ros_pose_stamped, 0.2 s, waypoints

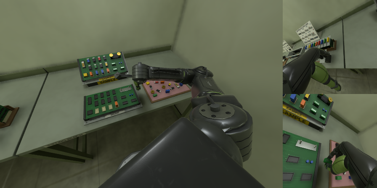R 431 -278 83, 0 -1 -100, 81 -59 1, 3, tips 15 34 124, 16 58 125, 7 45 63, -10 42 56, -22 42 51. L 438 380 263, -1 0 -100, -98 -20 1, 96, tips 15 12 123, 21 -106 124, 4 -106 125, -13 -107 122, -28 -104 102. Base. Head -36 51. Camera 83 -45 524, 51 -38 -77, -59 -80 0
right_pose: {position: {x: 0.4311, y: -0.2780, z: 0.0828}, orientation: {x: 0.891, y: 0.454, z: -0.001, w: 0.006}}
right_gripper: {position: 0.0025}
right_thumb: {thumb_x: 0.0152, thumb_y: 0.0340, thumb_z: 0.1241}
right_index: {index_x: 0.0163, index_y: 0.0584, index_z: 0.1251}
right_middle: {middle_x: 0.0066, middle_y: 0.0446, middle_z: 0.0633}
right_ring: {ring_x: -0.0104, ring_y: 0.0420, ring_z: 0.0560}
right_little: {little_x: -0.0219, little_y: 0.0420, little_z: 0.0509}
left_pose: {position: {x: 0.4378, y: 0.3795, z: 0.2626}, orientation: {x: 0.774, y: -0.633, z: -0.001, w: 0.003}}
left_gripper: {position: 0.0960}
left_thumb: {thumb_x: 0.0150, thumb_y: 0.0120, thumb_z: 0.1231}
left_index: {index_x: 0.0211, index_y: -0.1056, index_z: 0.1242}
left_middle: {middle_x: 0.0040, middle_y: -0.1062, middle_z: 0.1253}
left_ring: {ring_x: -0.0125, ring_y: -0.1069, ring_z: 0.1215}
left_little: {little_x: -0.0281, little_y: -0.1044, little_z: 0.1022}
base: {forward: 0.0000, left: 0.0000, turn_left: 0.000}
head: {pan: -0.637, tilt: 0.884}

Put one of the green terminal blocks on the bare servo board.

right_pose: {position: {x: 0.4236, y: -0.2173, z: 0.0801}, orientation: {x: 0.850, y: 0.526, z: -0.001, w: 0.005}}
right_gripper: {position: 0.0000}
right_thumb: {thumb_x: 0.0162, thumb_y: 0.0428, thumb_z: 0.1214}
right_index: {index_x: 0.0174, index_y: 0.0504, index_z: 0.1224}
right_ring: {ring_x: -0.0106, ring_y: 0.0422, ring_z: 0.0558}
right_little: {little_x: -0.0212, little_y: 0.0411, little_z: 0.0516}
left_pose: {position: {x: 0.4378, y: 0.3796, z: 0.2624}, orientation: {x: 0.774, y: -0.633, z: -0.001, w: 0.003}}
base: {forward: -0.0002, left: -0.0001, turn_left: 0.000}
